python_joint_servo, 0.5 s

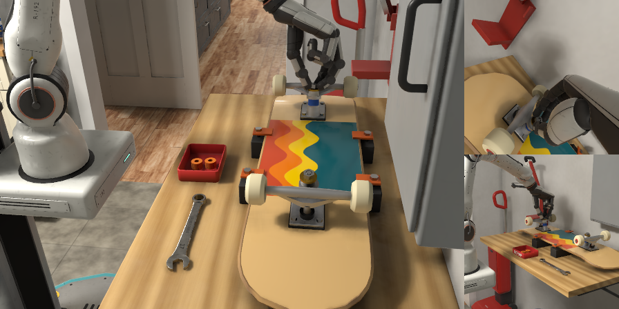R joints -23 8 105 -40 39 18, 641 192 141, 5 -19 -98, 98 21 1, 7, tips 21 53 176, 34 80 177, 8 83 178, -14 59 81, -31 59 73. Torso joints 492. Base. Camera 647 -903 573, -16 85 -50, 99 16 -4
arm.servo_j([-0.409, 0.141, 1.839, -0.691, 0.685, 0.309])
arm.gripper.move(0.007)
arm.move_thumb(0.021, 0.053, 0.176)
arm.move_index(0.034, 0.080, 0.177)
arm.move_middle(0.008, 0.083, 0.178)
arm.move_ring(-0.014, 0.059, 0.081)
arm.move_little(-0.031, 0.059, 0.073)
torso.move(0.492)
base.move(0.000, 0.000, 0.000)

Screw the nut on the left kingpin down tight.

arm.servo_j([-0.577, 0.279, 1.713, -1.244, 1.219, 1.062])
arm.gripper.move(0.000)
arm.move_thumb(0.024, 0.074, 0.168)
arm.move_index(0.032, 0.071, 0.174)
arm.move_middle(0.008, 0.070, 0.171)
arm.move_ring(-0.015, 0.061, 0.079)
arm.move_little(-0.030, 0.059, 0.073)
